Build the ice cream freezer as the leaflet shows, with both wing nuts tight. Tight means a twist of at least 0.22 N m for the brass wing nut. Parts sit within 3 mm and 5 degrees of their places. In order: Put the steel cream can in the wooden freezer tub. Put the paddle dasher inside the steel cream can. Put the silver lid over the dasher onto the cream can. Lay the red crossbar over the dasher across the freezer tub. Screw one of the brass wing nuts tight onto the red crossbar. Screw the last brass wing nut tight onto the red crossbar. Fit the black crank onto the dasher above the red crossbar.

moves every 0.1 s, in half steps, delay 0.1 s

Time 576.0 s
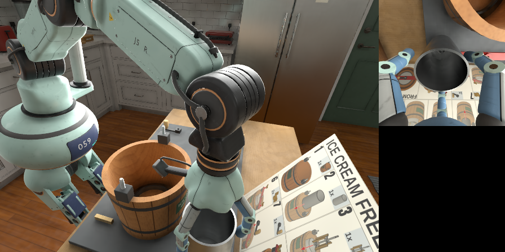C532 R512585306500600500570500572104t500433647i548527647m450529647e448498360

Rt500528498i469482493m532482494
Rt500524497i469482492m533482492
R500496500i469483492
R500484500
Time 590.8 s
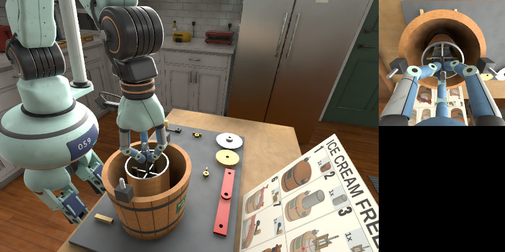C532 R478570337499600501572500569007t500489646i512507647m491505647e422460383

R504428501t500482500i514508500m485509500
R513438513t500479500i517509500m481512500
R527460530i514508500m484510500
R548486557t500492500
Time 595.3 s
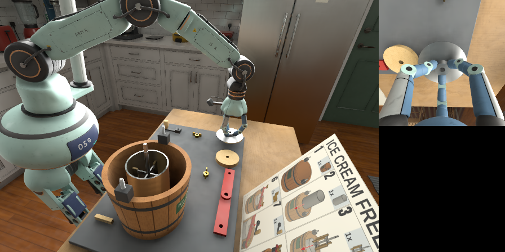C532 R542601413500600500570500572024t500482646i518510646m482511646e466498411

R444416435500502500500t500512494i486491492m515491492
R436420425t500513494i485491492m515490492
R434420419
R432422418
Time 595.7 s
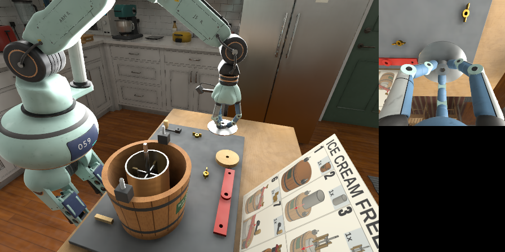C532 R531586400501600500570500571023t500482646i517510646m482511646e457483405

R431424419
R431426419
R431428416500502503500
R431432416
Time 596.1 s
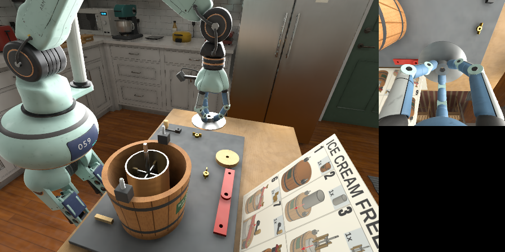C532 R514568380500600500571500571023t500482646i517510646m482511646e438466397

R429432415
R428438414
R428444411
R424456407
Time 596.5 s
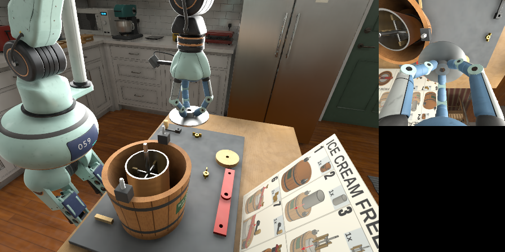C532 R498554361500600500571500570023t500482646i517510646m482511646e425458393

R422472405500502500500
R427492412
R435510424
R455514443
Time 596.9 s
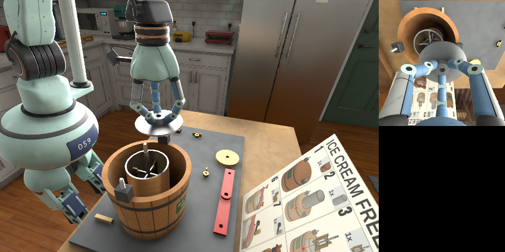C532 R482552342501600501572499570023t500482646i517510646m482511646e417455389

R472514463
R486508483
R496502496
hold
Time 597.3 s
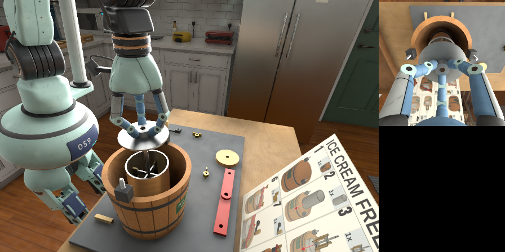C532 R478554337500600500572500570023t500482646i517510646m482511646e417456388

hold
R501512499499500501500
R501528499497500503500
R501538499
R500544500
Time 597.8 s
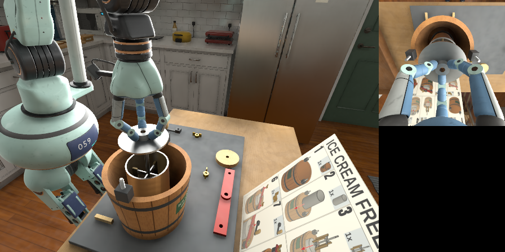C532 R478558337499600499571502570023t500482646i517510646m482511646e419457386

R500546500
R500546500
R499540501
R499532501i486490492
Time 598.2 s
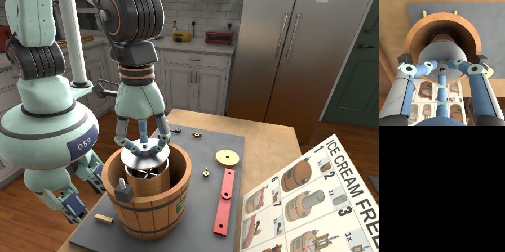C532 R478568337499600499571502570023t500482646i517510646m482511646e422459384

R500526500
R500520500
R500510500
hold
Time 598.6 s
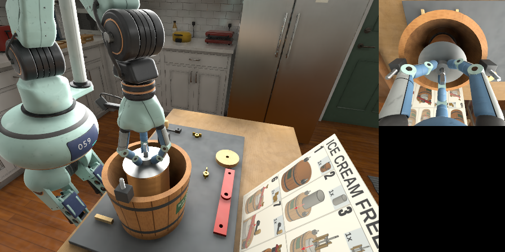C532 R478573337499600499571502570023t500482646i518510646m482510646e424461383

hold
R500500500t500510496i489493495m511492495
Rt500503499i496497499m504497499
R500498500t500499500i501500500m499501500
Rt500497500i503501500m497502500
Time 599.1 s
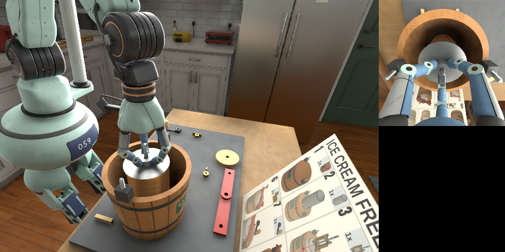C532 R478573337499600499571502570024t500481647i518510646m482511646e424461383

Rt500495499i504502499m496502499
Rt500484500i513508500m487507500
Rt500486500i511507500m490505500
Ri507505500
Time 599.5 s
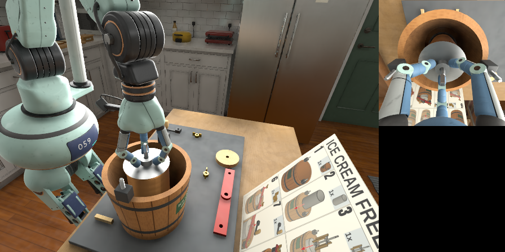C532 R478573337499600499571502570043t500471647i526515646m474515646e424461383

Ri502501500
hold
R500498500
R500484500
R500466500
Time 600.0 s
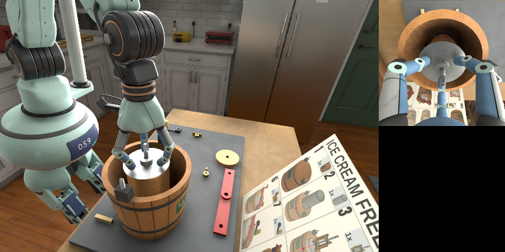C532 R478573337499600499571502570054t500465646i530517646m470517646e424461383

R500444500
R501430501
R507438501500502500500
R514458503501506501500
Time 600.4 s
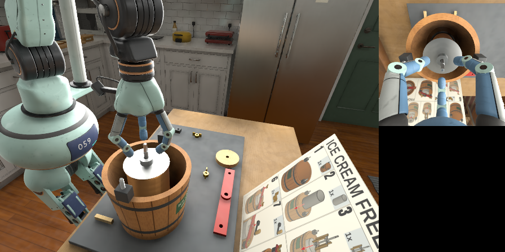C532 R478560337499600499572502570054t500465646i530517646m470517646e419457387

R541474507501516501500
R568484511500526500500
R593504517500536500500
R612522521499544499500
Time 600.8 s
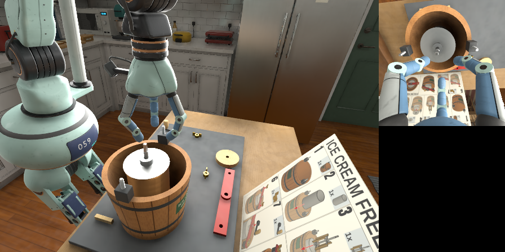C532 R489555339498600499581502558054t500465646i530517646m470517646e426461385

R613548523499548499500
R605568520500548497500
R590586517500546497500
R579598514500548497500
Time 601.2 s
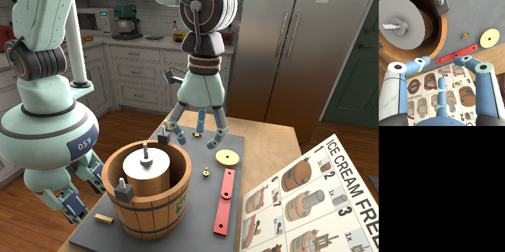C532 R512566344498600500596502526054t500465646i530517646m470517646e443475382

R566610513500548497500
R552614510500546497500
R541608507499542499500
R530598504499538499500
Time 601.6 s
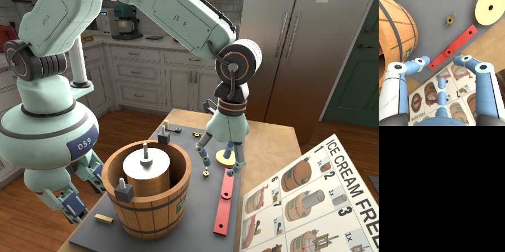C532 R526590347499600500600501491054t500465646i530517646m470517646e456493379

R518574504500528497500
R510546501500518497500
R506522500
hold
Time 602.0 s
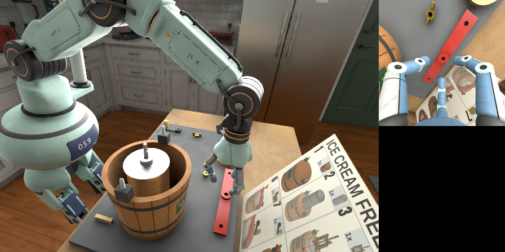C532 R530603347499600500596501474054t500465646i530517646m470517646e460500378

hold
R497500500
hold
hold
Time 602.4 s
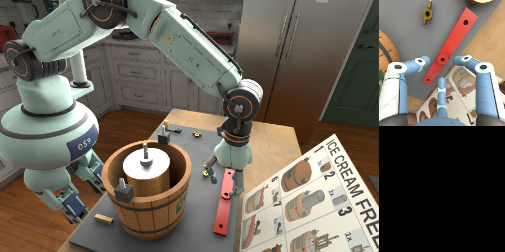C532 R530604347500600500596500473054t500465646i530517646m470517646e460500378

R503510500t500505500i496498500m504498500
R504522499
R504536499t500505500
R503544500t500505500i496498500m504498500
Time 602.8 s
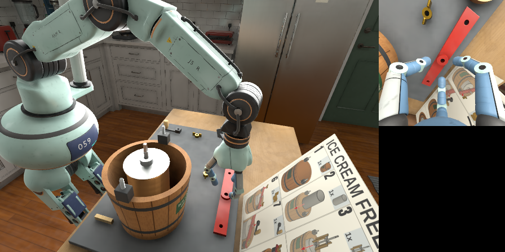C532 R530607347500600500596500473047t500469646i527516646m473516646e461503377

R501540501t500505500i496498500m504498500
R500528500t500505500i496498500m504498500
R500514500t500505500i496498500m504498500
Rt500505500i496498500m504498500
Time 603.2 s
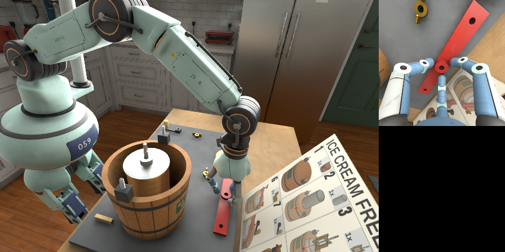C532 R531614347500600500596500473038t500474646i524514646m476514646e463507377

Rt500505500
Rt500505500i496498500m503498500
Rt500499500m503498501
Ri497498501m503498501
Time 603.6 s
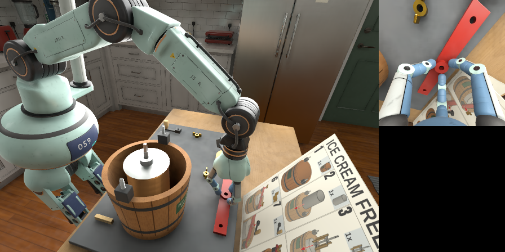C532 R531614347500600500596500473029t500479647i519512646m480512646e463507377

Ri497498501m503498501
Ri501500500m504498500
Ri501501500m505498500
Rm505498500
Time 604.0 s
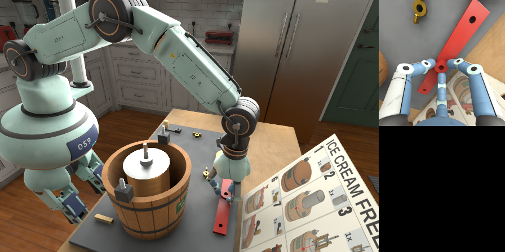C532 R531614347500600500596500473026t500476647i518510647m483509647e463507377

R500502500t500507497i491496496m507496496
R499492501t500518492i477488488m518489488
R497474500t500526486i467482477m528484478
R496444499
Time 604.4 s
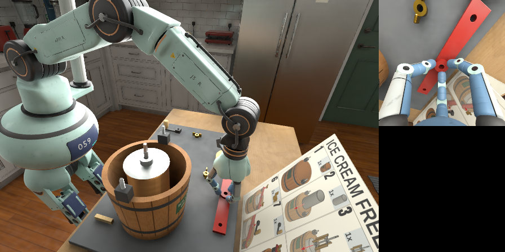C532 R531613347500600500596500473020t500480645i517509646m488507645e463506377

R492418497t500521487i472484478m526486479
R479396496t500522487i472484478m527486479
R465386493
R452386491
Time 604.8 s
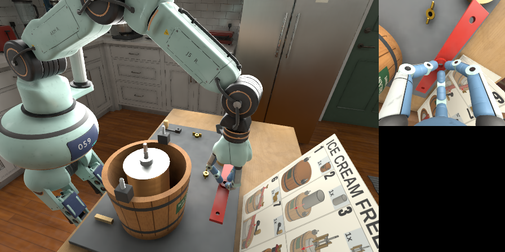C532 R527595346500600500596500473014t500482644i513507645m488505644e455491379

R445390490
R439394487
R434404487
R424408486
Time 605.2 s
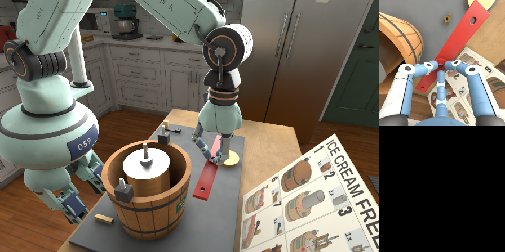C532 R515572344500600500596500473014t500483644i513508645m488505644e442474381

R417416484
R410426483500502500500
R402438481
R404456483
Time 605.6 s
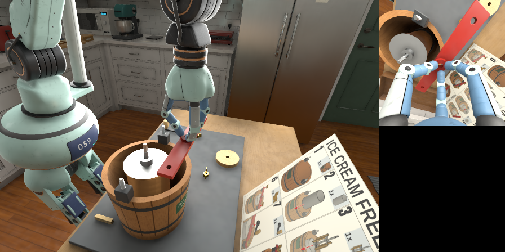C532 R496555341501600500596499472014t500483644i513508645m488505644e426460386

R415474483
R436488487
R459498493
R480500497
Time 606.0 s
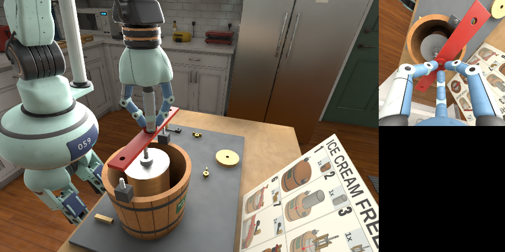C532 R480551338501600500596499472014t500483644i513508645m488505644e417455388

hold
hold
hold
R501504499500496500500
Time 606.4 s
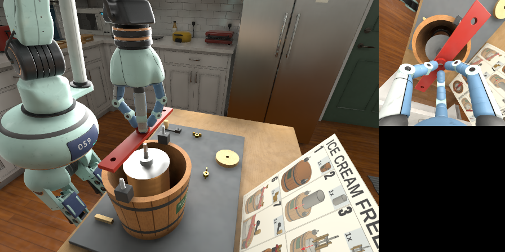C532 R479551337501600500596499472014t500483644i513508645m488505644e416455388

R503512497499492501500
R503514497499492501500
R504514499499492501500
R501518499
